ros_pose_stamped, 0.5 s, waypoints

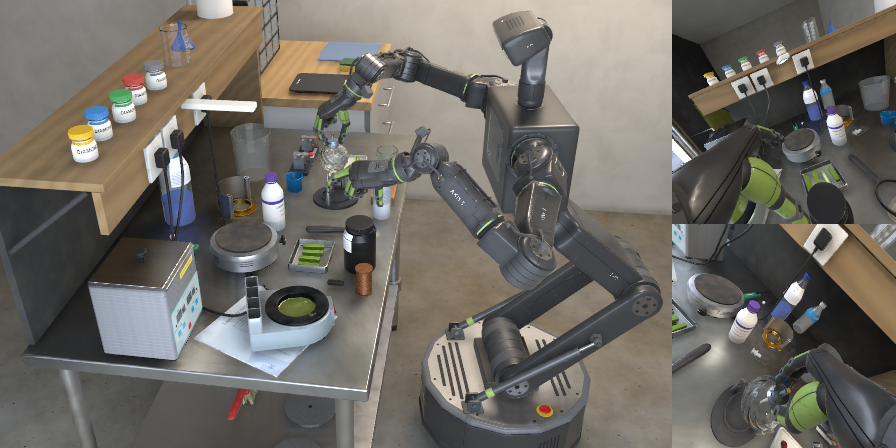R 517 -138 986, 0 0 -100, 100 4 0, 24, tips 15 27 124, 25 67 125, 6 66 125, -10 43 56, -22 42 51. L 469 250 1029, 29 -34 -89, -93 11 -35, 96, tips 15 12 123, 23 -105 124, 6 -107 125, -10 -41 66, -21 -39 60. Base. Camera 528 1748 1873, -1 -85 -52, -100 2 -2
right_pose: {position: {x: 0.5165, y: -0.1380, z: 0.9860}, orientation: {x: -0.692, y: -0.722, z: -0.001, w: 0.000}}
right_gripper: {position: 0.0243}
right_thumb: {thumb_x: 0.0151, thumb_y: 0.0269, thumb_z: 0.1243}
right_index: {index_x: 0.0245, index_y: 0.0666, index_z: 0.1253}
right_middle: {middle_x: 0.0060, middle_y: 0.0659, middle_z: 0.1247}
right_ring: {ring_x: -0.0101, ring_y: 0.0429, ring_z: 0.0559}
right_little: {little_x: -0.0220, little_y: 0.0423, little_z: 0.0509}
left_pose: {position: {x: 0.4692, y: 0.2496, z: 1.0289}, orientation: {x: -0.627, y: 0.744, z: -0.233, w: 0.001}}
left_gripper: {position: 0.0960}
left_thumb: {thumb_x: 0.0149, thumb_y: 0.0120, thumb_z: 0.1227}
left_index: {index_x: 0.0233, index_y: -0.1054, index_z: 0.1243}
left_middle: {middle_x: 0.0062, middle_y: -0.1065, middle_z: 0.1253}
left_ring: {ring_x: -0.0100, ring_y: -0.0406, ring_z: 0.0660}
left_little: {little_x: -0.0211, little_y: -0.0393, little_z: 0.0597}
base: {forward: 0.0000, left: 0.0000, turn_left: 0.000}

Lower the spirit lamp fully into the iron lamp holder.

right_pose: {position: {x: 0.5167, y: -0.1382, z: 0.9866}, orientation: {x: -0.692, y: -0.722, z: -0.002, w: 0.000}}
right_gripper: {position: 0.0093}
right_thumb: {thumb_x: 0.0168, thumb_y: 0.0503, thumb_z: 0.1170}
right_index: {index_x: 0.0221, index_y: 0.0547, index_z: 0.1222}
right_middle: {middle_x: 0.0059, middle_y: 0.0558, middle_z: 0.1206}
right_ring: {ring_x: -0.0102, ring_y: 0.0432, ring_z: 0.0558}
right_little: {little_x: -0.0217, little_y: 0.0424, little_z: 0.0508}
left_pose: {position: {x: 0.4694, y: 0.2502, z: 1.0281}, orientation: {x: -0.627, y: 0.743, z: -0.233, w: 0.001}}
left_thumb: {thumb_x: 0.0151, thumb_y: 0.0128, thumb_z: 0.1229}
left_index: {index_x: 0.0233, index_y: -0.1057, index_z: 0.1248}
left_middle: {middle_x: 0.0064, middle_y: -0.1064, middle_z: 0.1257}
left_ring: {ring_x: -0.0099, ring_y: -0.0403, ring_z: 0.0653}
left_little: {little_x: -0.0208, little_y: -0.0393, little_z: 0.0598}
base: {forward: 0.0000, left: 0.0001, turn_left: -0.001}
